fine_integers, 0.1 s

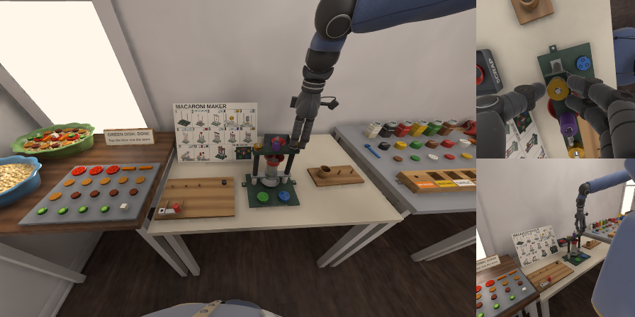R 642 -138 247, 0 1 -100, -99 13 0, 28, tips 0 -26 176, 15 25 177, -15 25 178. Head 8 42. Camera 138 7 587, 74 11 -67, 14 -99 0
64199,-13773,24680,-20662,23598,71,2815,0,-2561,17625,1517,2466,17723,-1517,2543,17787,1387,7300

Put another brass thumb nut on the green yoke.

64177,-13618,24642,-25228,18528,36,2916,0,-2761,17625,1517,2519,17714,-1517,2541,17782,1377,7300
